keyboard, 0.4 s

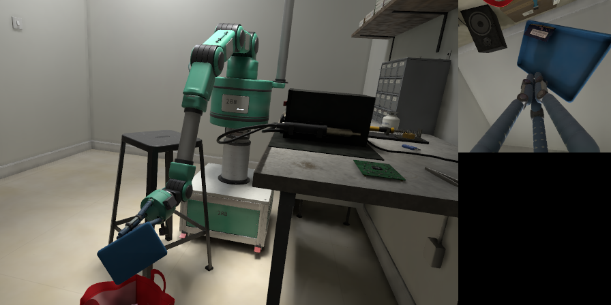R -264 463 782, -38 15 -91, 84 47 -28, 4. Camera 938, 2 24 97, 100 -8 0

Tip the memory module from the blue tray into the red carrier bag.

> d7 f10 w19 k9 e10 l1 x4
